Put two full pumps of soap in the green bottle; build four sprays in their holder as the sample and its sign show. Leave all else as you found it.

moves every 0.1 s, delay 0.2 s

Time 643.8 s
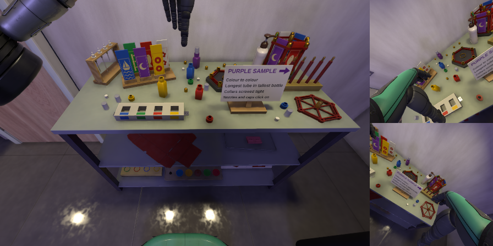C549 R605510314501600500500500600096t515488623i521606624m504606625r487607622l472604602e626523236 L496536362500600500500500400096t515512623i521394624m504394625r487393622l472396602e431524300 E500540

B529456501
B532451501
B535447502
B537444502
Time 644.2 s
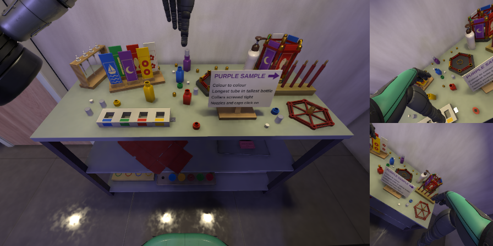C549 R605511314501600500500500600096t515488623i521606624m504606625r487607622l472604602e626523237 L496537362500600499499499400096t515512623i521394624m504394625r487393622l472396602e432524301 E500540

B538443501
B538441501
B538441502
B538443502
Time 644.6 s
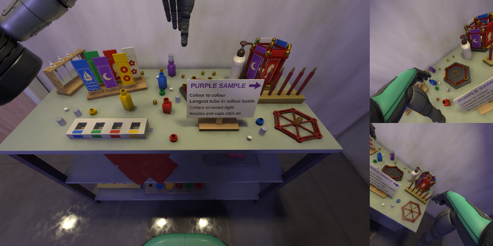C549 R605511314501600500500500600096t515488623i521606624m504606625r487607622l472604602e626523237 L496537362500600499500499400096t515512623i521394624m504394625r487393622l472396602e432524300 E500540

B536446501
B534449501
B531453501
B528458501
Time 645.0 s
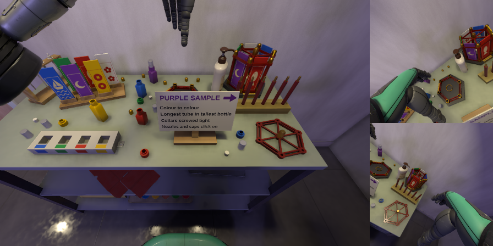C549 R605511314500600500500500600096t515488623i521606624m504606625r487607622l472604602e625523236 L496537362499600499500499400096t515512623i521394624m504394625r487393622l472396602e431523300 E500540

B523464501
B519471501
B514478501
B509486500
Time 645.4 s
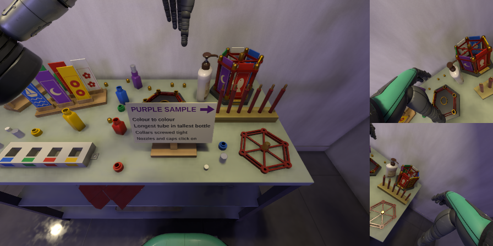C549 R605511314500600500500500600096t515488623i521606624m504606625r487607622l472604602e624523235 L496537362499600499500499400096t515512623i521394624m504394625r487393622l472396602e429523299 E500540

hold
hold
hold
hold
